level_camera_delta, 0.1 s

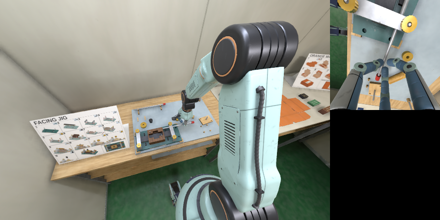R 129 650 398, 1 100 1, -3 -1 100, 10, tips 0 -12 147, 12 7 147, -12 7 147. Base. Camera 734, 0 79 61, 100 0 0

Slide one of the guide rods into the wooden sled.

R523497504500519501490t500506500i495497500m505497500 B500500500
